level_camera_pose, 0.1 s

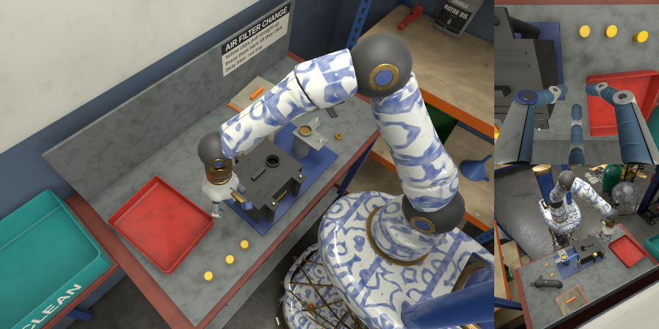R -59 757 358, -1 100 1, -96 0 -29, 34, tips 0 -25 146, 22 12 147, -22 13 147. Base. Camera 1725, 1 85 53, 100 -1 0
R485689339499600501404500471034t500500500i500500500m500500500 B500500500

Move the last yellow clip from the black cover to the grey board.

R488685352500600501404500472034
